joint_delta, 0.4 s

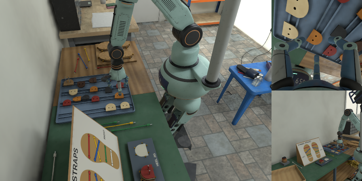R joints -1 31 130 1 15 92, 361 11 65, 0 1 -100, -4 -100 -1, 71, tips 0 -44 146, 38 22 146, -37 21 147. Torso joints 311. Base. Camera 460 800 797, -18 -70 -69, -97 24 0

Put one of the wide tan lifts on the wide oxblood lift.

R496504502479491525501t500500500i500500500m500500500 B500500500
